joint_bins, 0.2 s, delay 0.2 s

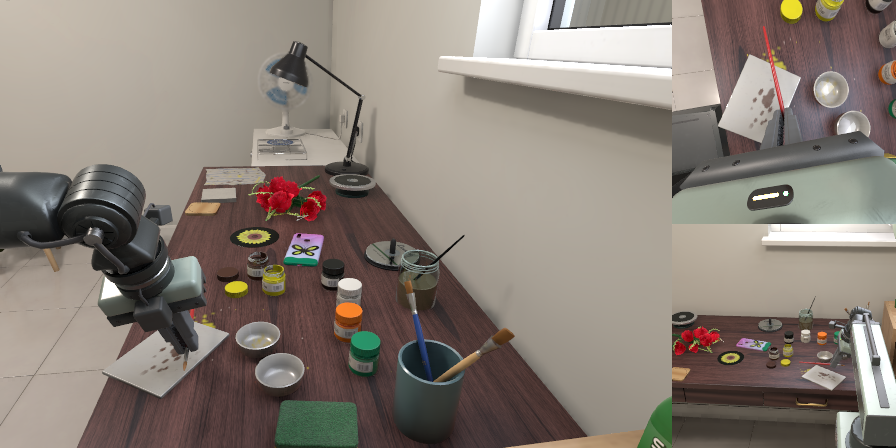R joints 89 11 20 -81 -95, 146 -571 801, 35 -16 -93, 3 -98 18, 5. Torso joints 538. Camera -364 -687 1193, 91 -16 -39, -16 -99 3

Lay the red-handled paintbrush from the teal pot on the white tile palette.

125 129 121 121 133 0 128
